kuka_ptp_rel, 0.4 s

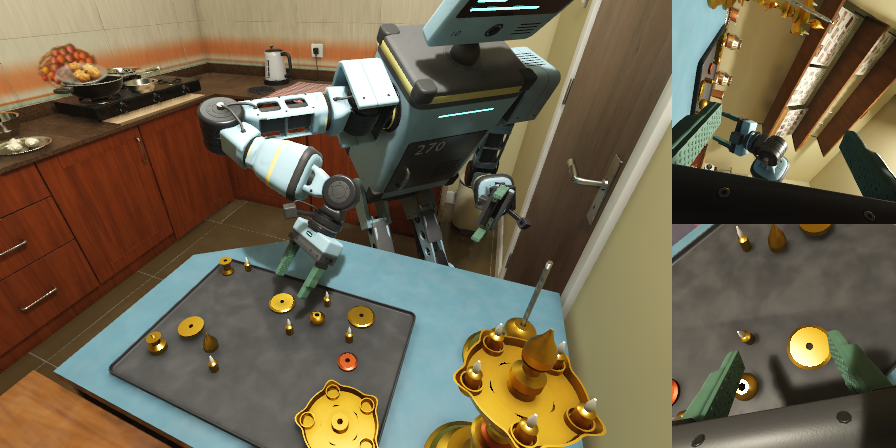R joints 81 95 -73 138 -138 95 124, 338 -527 84, 17 -61 -77, -96 -26 -1, 78. L joints 9 10 -31 130 -102 25 -154, 348 -37 122, 53 -82 21, 2 26 96, 110. Torso joints 380. Base. Camera 858 -633 578, -77 31 -56, 38 93 -1

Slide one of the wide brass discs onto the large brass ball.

R: PTP_REL {A1 -1.45, A2 3.88, A3 -1.37, A4 -1.38, A5 -0.15, A6 -3.97, A7 1.46}
